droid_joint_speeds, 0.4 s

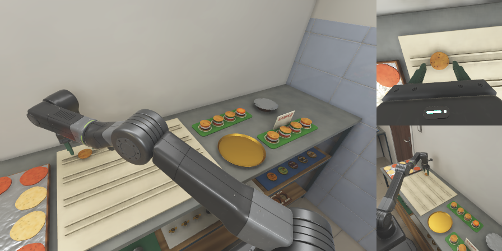R joints -37 74 15 -3 87 37, 731 404 53, 9 0 -100, -1 -100 0, 67. Torso joints 411. Base. Camera 44 319 601, 69 -41 -60, -49 -87 3

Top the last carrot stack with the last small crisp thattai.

[0.00, -0.01, 0.03, 0.00, -0.02, 0.00, 0.39, 0.000, 0.000, 0.000, 0.000]
